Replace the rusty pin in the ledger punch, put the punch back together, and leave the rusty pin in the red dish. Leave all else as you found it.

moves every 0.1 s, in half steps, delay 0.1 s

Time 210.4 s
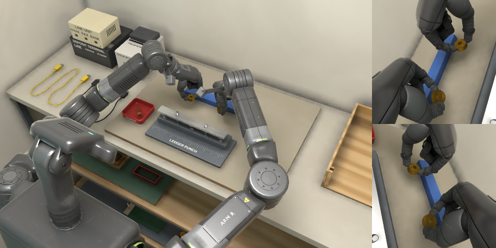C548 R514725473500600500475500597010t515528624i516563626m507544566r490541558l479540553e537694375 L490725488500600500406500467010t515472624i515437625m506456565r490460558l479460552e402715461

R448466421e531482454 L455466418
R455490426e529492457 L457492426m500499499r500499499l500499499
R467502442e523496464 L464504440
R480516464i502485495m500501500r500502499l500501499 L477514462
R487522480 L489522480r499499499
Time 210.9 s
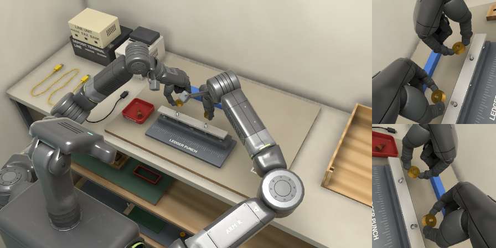C548 R504719458500600500475500597010t515528624i516563626m507544563r490542556l478541552e543691366 L481719472501600501406501467011t515472624i515437625m506456563r490459557l478459551e395717462

R494518491 L496516491
L499508496
hold
hold
R498502502 L500504500
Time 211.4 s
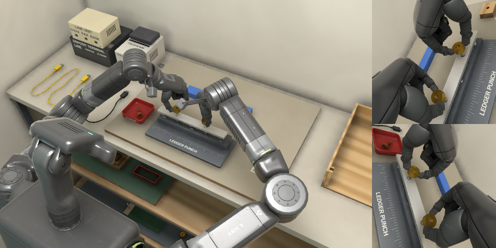C548 R503722455500600500475500597011t515528624i516563626m507545563r490543556l478542551e544692365 L480722469500600500406500467011t515472624i515437625m506456563r490458556l478459551e394719462

R498506502 L500506500
R498510502 L498510500
R500512500 L498512498
R500514498 L498514498
R499514496 L500514498
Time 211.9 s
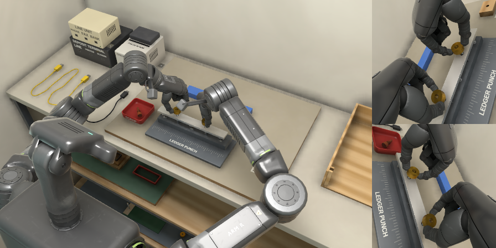C548 R503724456500600500475500597011t515528624i516562626m507545563r490543556l478542551e544693365 L480725469500600500406500467011t515472624i515437625m506456563r490458556l478459551e393721462

R498514498 L500512498
R498510498 L500510498
hold
hold
hold
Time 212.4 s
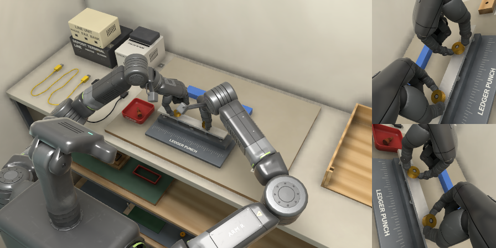C548 R503727456500600500475500597012t515527624i516563626m507545563r490543556l478542551e544695365 L480727469500600500406500467012t515473624i516436626m506456563r490457556l478459551e392722462

Rt502511497i501489497 Lt502489498i502510497r500499500
R500500498t501504499i501496499 L498500498t501496499i501503499
Rt500499500i500501500 L498502498t500501500i500499500r500501500
Rt500499500i500501500 Lt500501500r500501500
Rt500498500i500502500 Lt500502500i500499500
Rt500498500i500502500 Lt500503500i500498500
Rt500495500i500507500m500499502r500499501l500499501 Lt500506500i500493500m500500502r500500501l500501501
Rt500490500i499512500m500499505r500499502 Lt500511500i500487500m500502504r500502503l501503503
R498500498t500486500i499516500m500498507r500498506l501498505 Lt500515500i500484500m500502507r500501506l501502505
Rt500483500i500517500m499499507r500499504l501499504 Lt500518500i500482500m500501507
Rt500484500i500516499m499500506r500498507l501499506 Lt500515500i500485500m500500506r500500503
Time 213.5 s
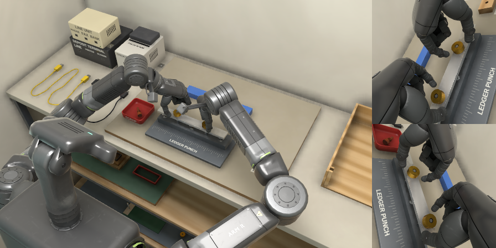C548 R502727456500600500475500597032t515514624i515578626m507543569r490542559l478540553e544695365 L480727469500600500406500467033t515487624i515421626m506458568r490460560l479461554e392723462

Rt500491500 Lt500508500m500499504r500500502l500499503
Rr500499505l500499504 Lm500499503r500500502l500500504
Rm500500501r500500502l500500502 Lr500500502l500500503
Rl500500501 Lr500500502
Rm500500501 Lr500500502
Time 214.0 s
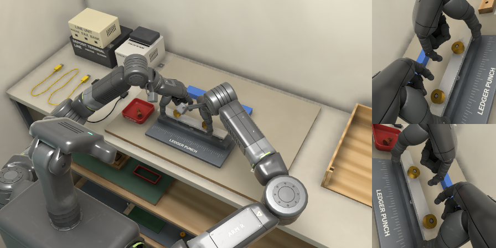C548 R502727456500600500475500597050t515502624i515592625m506544574r490540566l478539559e544695365 L480727469500600500406500467050t515498624i515408626m506456574r490460565l478461559e392723462

hold
R501498494 L493498497
R503498487502500500500 L489498494
R504498481 L484498493
R503500479 L484500491
R502500481 L482500492
R506502480 L479500490
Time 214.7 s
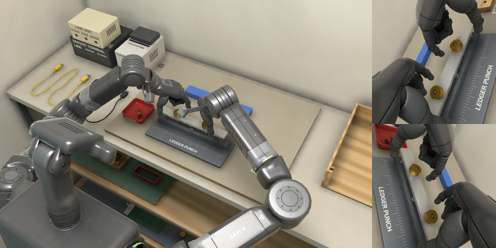C548 R503727453500600500475500597050t515502624i515592625m506544574r490540566l478539559e546695361 L477727468500600500406500467050t515498624i515408626m506456574r490460566l478461559e389723462

R514500472 L475500479
R525500464 L470500468
R524500460 L464500469
R514502460i500496501 L460500478i500504500
R494500462i501491502 L458500497i499509501
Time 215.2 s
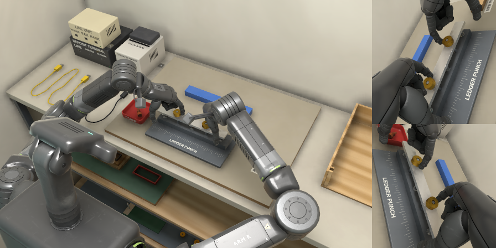C548 R508727446500600501476499597055t515502624i513601623m506544574r490540566l478539559e550696354 L470727463501600500405501467054t515498624i516400624m506456574r490460566l478461559e384725462

R477500468i503487503 L461498517i497513501
R462500484i505486503e498494502 L473500537i496512501
R453504502i505491502e492490518 L490502547i494509500
R466504522i503498501 L513504542i495501499
R484500528i501503500 L533500519i499497500
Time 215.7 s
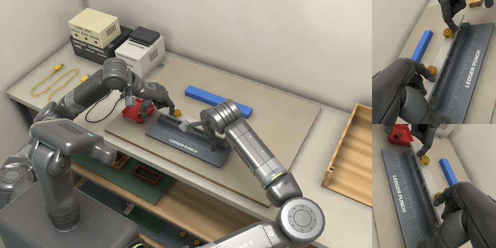C548 R502727442500600500476500597046t515502624i516584626m506544574r490540566l478539559e550695354 L465727468500600500405500468047t515498624i515414626m506456574r490460566l478461559e380725462

R504500528i500505499 L538498496i500495500
R517500523i499506499 L533498480i501494500
R529500512i498508499 L519500465i502495500
R538500498i498506499 L503500456
R532500479 L483500461i504502501
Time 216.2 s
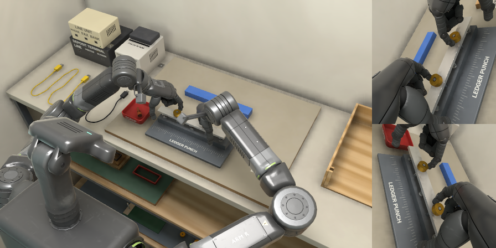C548 R503727448500600500474500597050t515502624i518592626m506544574r490540566l478539559e548695358 L472727468500600500406500466052t515498624i512406625m506456574r490460566l478461559e386724462

R517500466i497496500 L465500473i503507501
R498498462i497490501 L458500495i502510502
R480498466i499484503 L460500515i499513502
R465500479i503481504 L473500535i498514502
R452502496i505481504 L488502546i495511501
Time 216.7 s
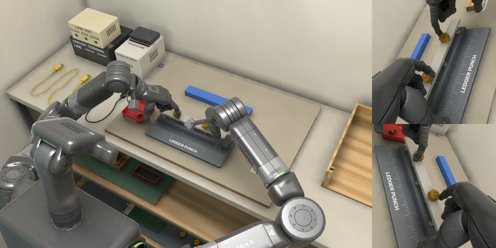C548 R509727442500600501478499597056t515502624i510602622m506544574r490540566l478539559e551696352 L467727463501600500405501469052t515498624i522404625m506456574r490460566l478461559e381726462

R452504515i504489502 L506506546i493506500
R478504531i502499500 L526506533i493497499
R505502530i501504500e490494521 L539502500i496495499
R519500522i500507499 L534498478i496493499
R531498511i498511499 L518500463i498491499
